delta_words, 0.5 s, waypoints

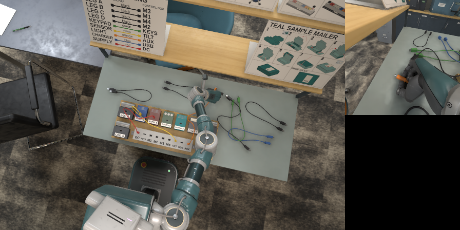R 248 1299 366, 16 88 46, 95 0 -33, 4, tips 18 32 106, 18 60 108, 7 43 74, -10 40 66, -22 39 60. Base. Camera 2155, -1 99 16, 100 1 0

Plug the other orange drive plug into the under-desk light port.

R down 2 near 1 tipaway 0 close 4t501515493i503484492m500500498r500500498l501501498 B500500500
